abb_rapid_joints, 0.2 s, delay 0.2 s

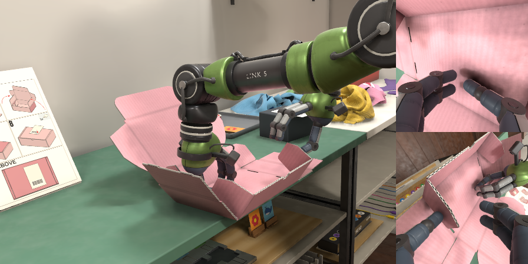R joints -11 -15 103 10 -80 -45, 421 -53 901, 43 66 -62, 37 49 79, 52, tips 0 -36 146, 12 33 147, -12 33 147. L joints -8 10 70 -6 -76 -91, 515 90 841, -5 -56 -83, 20 81 -55, 10, tips 0 11 142, 12 -16 146, -12 -16 146. Torso joints 778. Base. Camera 112 851 1189, 49 -83 -26, -87 -49 -6
T_ROB_R: MoveAbsJ [-11.5,-15.4,102.6,9.9,-80.1,-44.9], vmax, fine, tool0;
T_ROB_R: g_MoveTo 52.3;
T_ROB_R: Set_thumb [0.0,-36.2,145.9];
T_ROB_R: Set_index [11.5,33.2,146.7];
T_ROB_R: Set_middle [-11.5,33.2,146.7];
T_ROB_L: MoveAbsJ [-8.5,10.4,70.3,-6.3,-76.2,-91.2], vmax, fine, tool0;
T_ROB_L: g_MoveTo 9.5;
T_ROB_L: Set_thumb [0.0,10.6,142.4];
T_ROB_L: Set_index [11.5,-16.0,146.3];
T_ROB_L: Set_middle [-11.5,-16.0,146.4];
Set_torso [777.9];
Set_base [0.0,0.0,0.0];

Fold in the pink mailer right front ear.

T_ROB_R: MoveAbsJ [-19.5,-9.3,95.1,12.6,-81.7,-44.6], vmax, fine, tool0;
T_ROB_R: g_MoveTo 49.3;
T_ROB_R: Set_thumb [0.0,-33.6,144.9];
T_ROB_R: Set_index [11.5,33.3,146.6];
T_ROB_R: Set_middle [-11.5,33.3,146.6];
T_ROB_L: MoveAbsJ [-8.6,10.6,69.1,-6.1,-75.5,-91.0], vmax, fine, tool0;
T_ROB_L: g_MoveTo 30.4;
T_ROB_L: Set_thumb [0.0,31.6,148.9];
T_ROB_L: Set_index [11.5,-16.8,147.0];
T_ROB_L: Set_middle [-11.5,-16.7,147.0];
Set_base [0.1,0.0,0.0];
